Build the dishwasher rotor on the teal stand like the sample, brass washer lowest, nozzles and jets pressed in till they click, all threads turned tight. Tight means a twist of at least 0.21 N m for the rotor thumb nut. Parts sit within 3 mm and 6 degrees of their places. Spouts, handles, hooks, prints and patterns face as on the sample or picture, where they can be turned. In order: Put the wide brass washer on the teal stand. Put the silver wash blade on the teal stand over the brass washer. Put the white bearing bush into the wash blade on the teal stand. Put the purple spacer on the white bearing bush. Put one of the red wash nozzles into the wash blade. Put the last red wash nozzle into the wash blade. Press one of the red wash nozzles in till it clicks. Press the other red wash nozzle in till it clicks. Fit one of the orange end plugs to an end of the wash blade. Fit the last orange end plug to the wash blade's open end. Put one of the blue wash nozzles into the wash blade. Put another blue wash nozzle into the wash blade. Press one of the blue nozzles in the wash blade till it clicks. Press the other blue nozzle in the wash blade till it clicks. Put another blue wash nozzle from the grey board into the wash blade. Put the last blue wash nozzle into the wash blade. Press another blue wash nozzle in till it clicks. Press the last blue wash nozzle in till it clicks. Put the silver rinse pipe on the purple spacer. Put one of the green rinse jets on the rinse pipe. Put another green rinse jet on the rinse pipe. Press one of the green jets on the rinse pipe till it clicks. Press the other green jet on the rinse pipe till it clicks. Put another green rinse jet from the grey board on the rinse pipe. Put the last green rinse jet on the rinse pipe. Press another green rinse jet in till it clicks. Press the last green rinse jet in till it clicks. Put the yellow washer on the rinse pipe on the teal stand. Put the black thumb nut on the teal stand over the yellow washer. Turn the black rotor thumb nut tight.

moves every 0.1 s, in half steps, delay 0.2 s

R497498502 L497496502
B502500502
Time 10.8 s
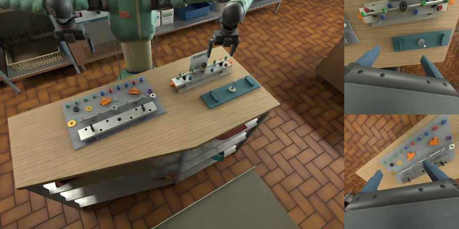C556 R398659436500600500599500514110e289624499 L567666449500600500599500514110e614630566

B507501507
B514503514
B520504520
B525505525
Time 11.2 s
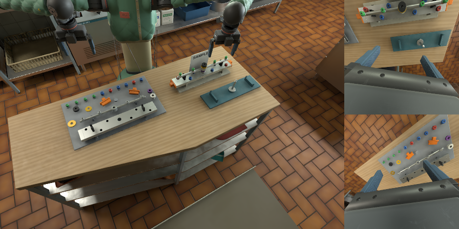C556 R400658434500600500599500515110e291624496 L570666450500600500599500515110e615630566

B529506529
B532507531
B532507531
B530507531
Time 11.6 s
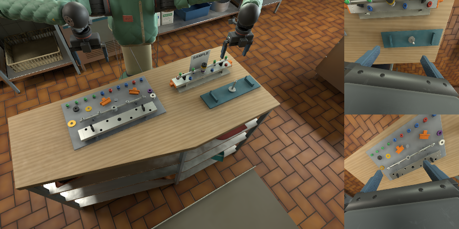C556 R419659421500600500597500523110e304624476 L587666450500600500597500523110e621630570

R498496504 L498496504 B527506528
B524505524
B517503517
B511502511
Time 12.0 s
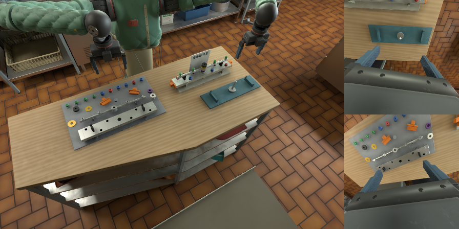C556 R441659409500600500595500531110e321624454 L606666453500600500595500531110e630630575

hold
hold
hold
hold
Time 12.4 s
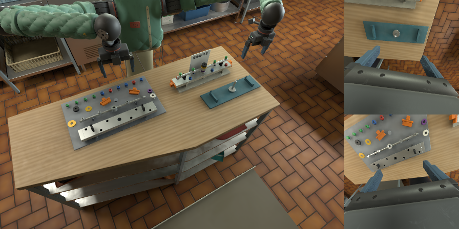C556 R448659405500600500594500534110e328624445 L611666453500600500594500534110e633630577

hold
hold
hold
hold
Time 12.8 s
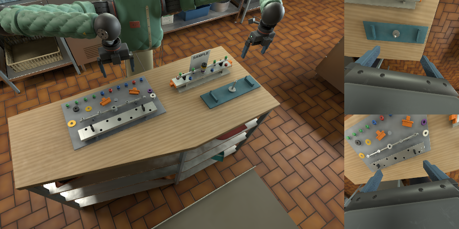C556 R448659406500600500594500534110e329624445 L611666453500600500594500534110e633630577

hold
hold
R498496501 L498496501
R498488501e510494493 L498488501e498490484
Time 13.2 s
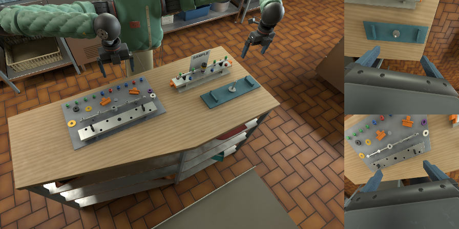C556 R448658406500600500594500533110e329624445 L611666453500600500594500534110e633630577

R497474502e510480493 L497472502e498474484
R497458502e510466493 L496456501e497460485
R497448502e511460495 L495444504e495454484
R497448502e512462493 L497446502e497458482
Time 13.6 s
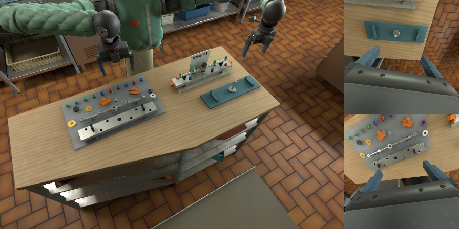C556 R448655406500600500594500534110e329622445 L611663453500600500594500534110e633628577

R496454501e511462492 L498452501e498460484
R497456500e510462493 L497456500e498458484
R498460501e510464493 L496460501e498458484
R497458502e510462493 L497456502e497458485
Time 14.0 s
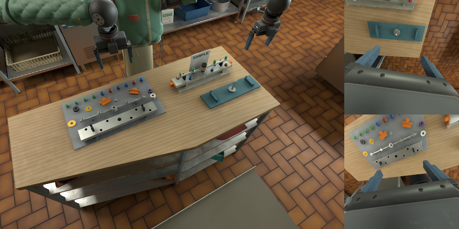C556 R447645406500600500594500533110e329613445 L611652453500600500594500534110e633619577

R497460502e510464493 L497456502e499460486
R497458502e510464493 L497456502e498460484
R497456502e511462492 L497456502e498458484
R497460502e510464493 L497460502e498458484
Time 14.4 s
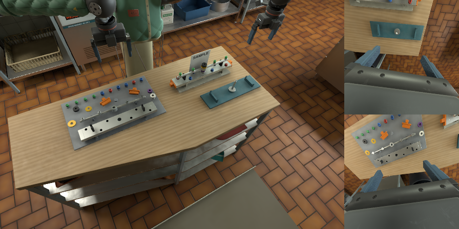C556 R448636406500600500594500534110e329604445 L611644453500600500594500534110e633610577

R497472502e509468491 L497472502e499462486
L497486502
hold
R497498500
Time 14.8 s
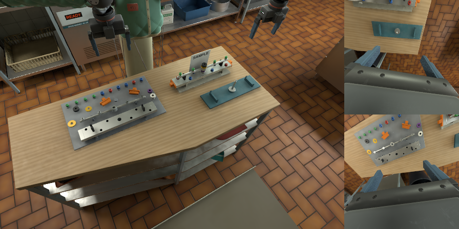C556 R448629406500600500594500534110e329595445 L611637454500600500594500534110e633602577

L497492500
R497496502
R492500503500498500460 L493496500500500500476
R478516496500490500460 L474506494500506500500
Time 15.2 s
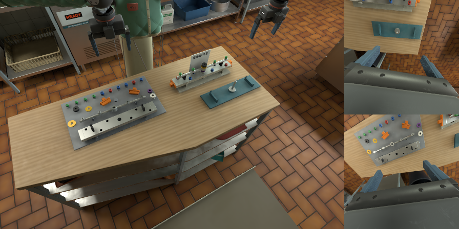C556 R448630405500600500594500534110e329595445 L611637453500600500594500534110e633601577

R457536489500480500460 L451518484500512500500
R440554482500470500500 L426530473500516500500
R430564479500464500500 L408536466500520500500e485490439
R427568479500462500500e454550511 L402540465500522500500e481488433
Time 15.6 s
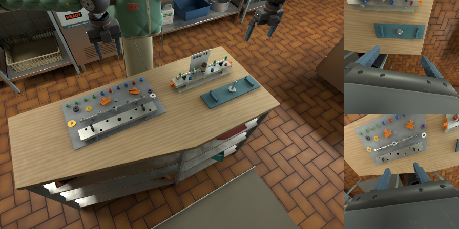C556 R442635404500600500590500543062e325599446 L604641451500600500596500528100e633601575

R429566480499462498500e456548515 L404540466500522500500e481492430
R430566482500462500500e456550515 L405540468498522501500e480496425
R430568482500464500500e459550515 L405540468498522501500e477496420
R430568482500462500500e460548517 L405542465500522500500e473500416
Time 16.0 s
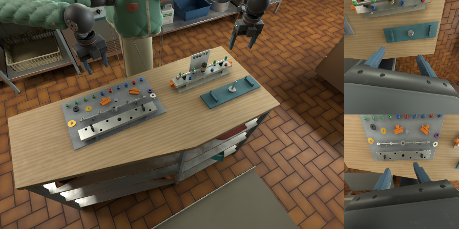C556 R427650399500600500575500566062e313609449 L584650443500600501599500513086e629599564

R429568480500462500500e463546520 L405544465500522500500e469500414
R431566481500462500500e467542519 L405542465498522501500e469500416
R431566481498464501500e467540519 L406540467498522501500e466504416
R433564482498464501500e470538520 L406540467500522500500e462508411
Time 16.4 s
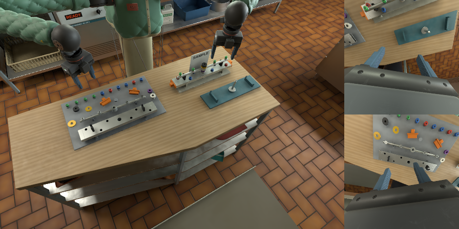C556 R412665395500600501553499585062e303620455 L564659435500600501600500496086e624598549

R433566482500462500500e471538521 L408542468500522500500e458512409
R431566481500462500500e474534522 L408542466498524501500e455512411
R431566481500462500500e477532519 L411542466498522501500e451512412
R434564481498462501500e479530518 L410540469498522501500e449516413
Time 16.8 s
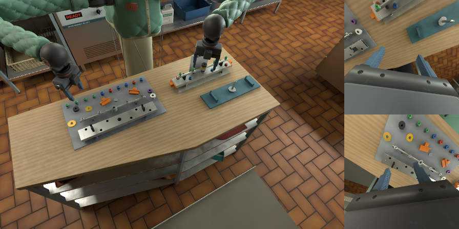C556 R397680390500600501528499596062e294628462 L543669428501600501598500479086e617598533

R435564483498464501500e481526519 L409540467498522501500e445520411
R435564483498464501500e485524516 L409540467500522500500e442526411
R433564482500462500500 L409540467500522500500e439526413
R431564481500462500500 L409542467498522501500e436530416
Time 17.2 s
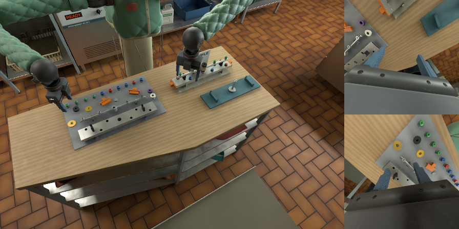C556 R382696386500600500500500600062e287635468 L523678420500600500593500463086e607600516

R431566481499462498500 L409542467498522501500e433532418
R434564481498462501500 L408542468498522501500e429534420
R435564483498464501500 L406540467498522501500e422532421
R447550484498470501500 L409540467500522500500e420534424
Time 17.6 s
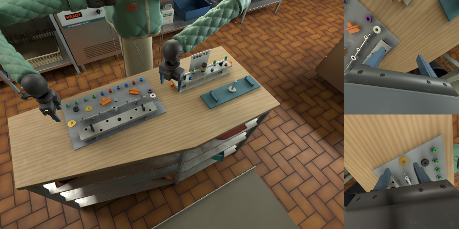C556 R367711381500600500472500596062e283639474 L503688412500600500586500448086e594604500

R459540491500476500500 L409540467500522500500e420542427
R478518496 L408542466498522501500e417544430
R493504500 L408542466498522501500e412544433
R501494502498500501500 L409540467498522501500e410546437
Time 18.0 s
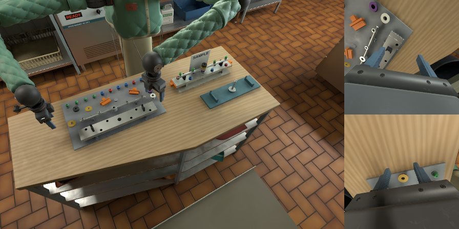C556 R356722378500600501453500588062e280642477 L483698405501600501576500435086e579610486

L409540467498522501500e408550441
L409540467498522501500e406550445
L406542467498522501500e400554447
L410540469498522501500e403554455
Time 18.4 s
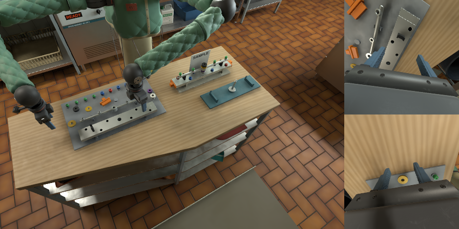C556 R356722377500600500453500588062e280643477 L462707397500600501564500423086e562617474

L416538470497520500500e401554459
L431530476499516498500e412548468
L448520483500512500500e431542476
L474510492498506501500e458528486
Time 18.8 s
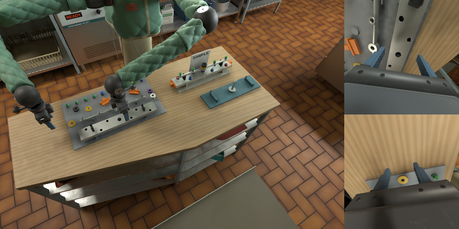C556 R356722377500600500453500588062e280643477 L443716389500600500551500414086e543626465

L494500499
hold
hold
hold
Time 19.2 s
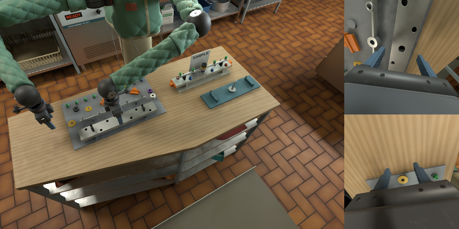C556 R356722377500600500453500588062e280642477 L438719388500600500548500412086e535629463

hold
L502496503
R501494504 L502494503
hold
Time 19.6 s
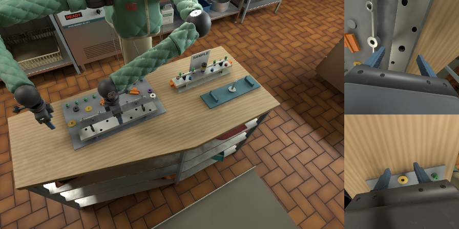C556 R356722377500600500453500588062e280642477 L438719388500600500548500412086e535629463

R502494503
hold
hold
L502520503500502500500
L502542503
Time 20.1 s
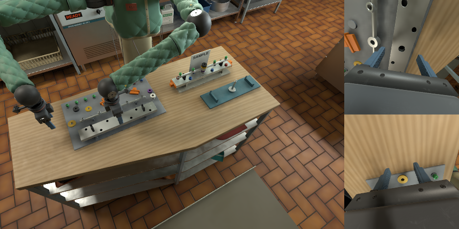C556 R356721378500600500453500588062e280642477 L438718388500600500548500412086e536629463

L502552503
L502546503e482544493
L501528504e480532493
L500512503e482518496
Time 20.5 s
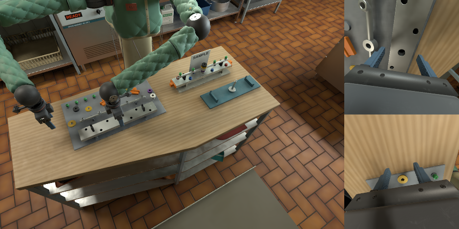C556 R356721378500600500453500588062e280642477 L438726388500600500547500412086e535634462

hold
L502498503
hold
L502498503501500502460
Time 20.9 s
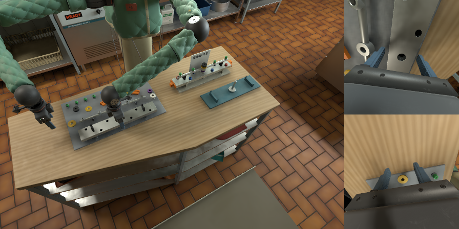C556 R356721378500600500453500588062e280642477 L438730388500600500547500412086e535636462

L501498502501500502460
L501496502500500500460
L500496503500500500460
L501496504500500500460
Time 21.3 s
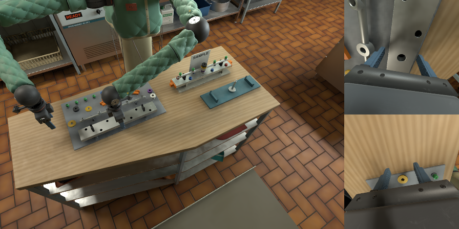C556 R356722378500600500453500588062e280642477 L439731388500600501547501412085e535636462

L501496504498500501490
L501496504498500501490
L501496502500500500490
hold
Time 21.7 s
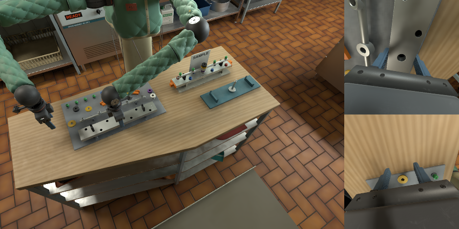C556 R356722378500600500453500588062e280642477 L438731388500600500547501412064e535636462

hold
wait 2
R520496510 L502468503
R540498518 L505440504
R562504527 L528428507e511470505
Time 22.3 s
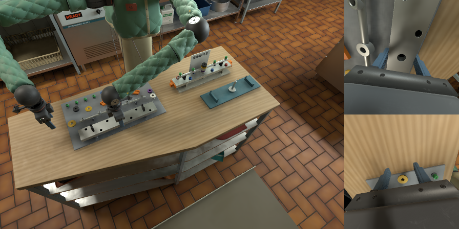C556 R356722378500600500453500588062e280642477 L438731388500600501547501412064e535636462

R571512530 L554434513
R565512524 L586454516
R545508517 L604478521e575496525
R523504511 L615492522e577496528
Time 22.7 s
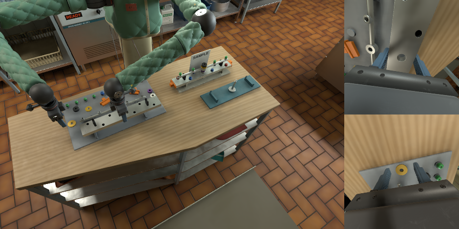C556 R370724382500600500453500588062e283643473 L446718389500600500547500412064e541629464

L611492523e574498530
L614492524e576506533
L614490524e577508538
R502496503 L614490524e570502538
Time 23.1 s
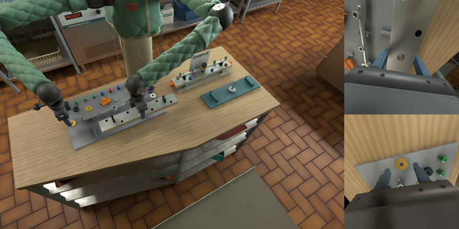C556 R374725384500600500453500588062e285643471 L470717393499600500547501412064e561625472

L614492524e565502539
L613492522e565506542
L611492523e565510544
L611490523e560508545
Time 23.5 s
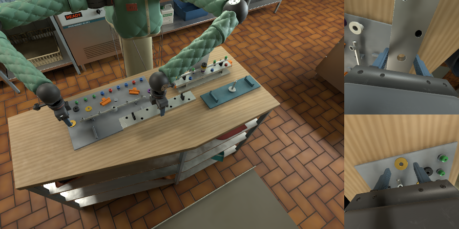C556 R374725384500600500453500588062e285643471 L494716398500600500547501412064e579624482

L614492524e560510548
L611492523e554508547
L613492522e553508548
L613490522e547506547
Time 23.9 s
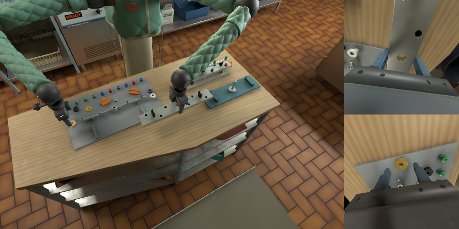C556 R374725384500600500453500588062e285643471 L518715402499600500547501412064e595624494

L611492523e545510549
L611492523e543510548
L614492524e542510551
L611492523e537510547
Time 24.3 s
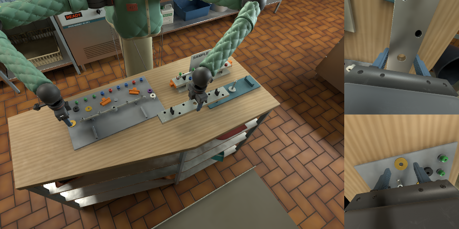C556 R374725384500600500453500588062e285643471 L542715406500600500547501412064e608624507

L611492523e533516542
L613490522e532516544
L611492523e528514542
L614492524e525510541
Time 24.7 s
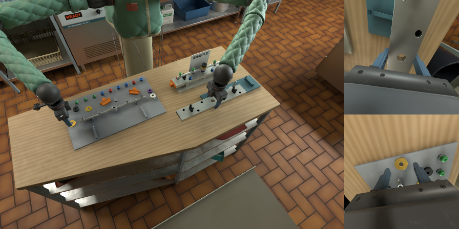C556 R374725384500600500453500588062e285643471 L566714411499600501547501412064e618625521

L613492522e522510536
L614492524e519514533
L614490524e517514530
L612490525e516516528
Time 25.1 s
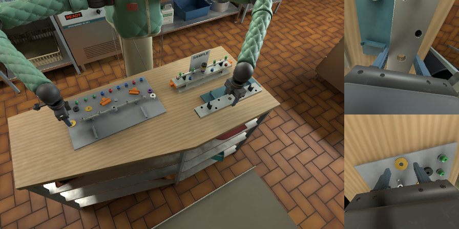C556 R374725384500600500453500588062e285643471 L590713415499600501547501412064e625626532

L613490522e512512523
L611494523e510512520
L613492522e508516514
L611492523e505514511
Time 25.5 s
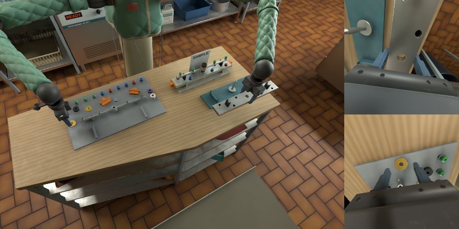C556 R374725384500600500453500588062e284643471 L615712419499600501547501412064e630628542

L605492522e502510503
L587492518e500512497
L562492514e499514491
L531496509e495508484
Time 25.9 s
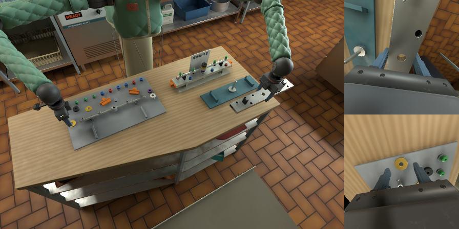C556 R374725384500600500453500588062e284643471 L638712423499600501547501412064e632630548

L510494503
L498492501
hold
hold
